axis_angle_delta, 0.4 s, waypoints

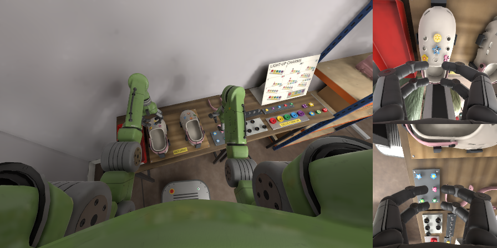R 451 -238 128, 0 -1 -100, 98 18 0, 21, tips 18 -19 130, 18 18 131, -18 18 131, -18 -18 131. L 478 154 155, -21 -4 -98, 18 -98 0, 22, tips 18 19 131, 18 -19 131, -18 -19 131, -18 19 131. Base. Head -5 60. Camera 99 -6 776, 50 -4 -87, -9 -100 0

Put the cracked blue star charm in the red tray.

right position: -5.6 -2.2 -9.9; rotation: -0.99 -0.17 0.03 9.3; gripper: 2.2; thumb: 0.0 0.0 0.0; index: 0.0 0.0 0.0; middle: 0.0 0.0 0.0; ring: 0.0 0.0 0.0
left position: 1.3 -0.2 -3.4; rotation: -0.24 0.97 0.05 5.0; gripper: 2.3; index: 0.0 -0.1 0.0; middle: 0.0 -0.1 0.0; ring: 0.0 0.1 0.0
base: 0.0 0.0 0.0
head: 0.2 0.0
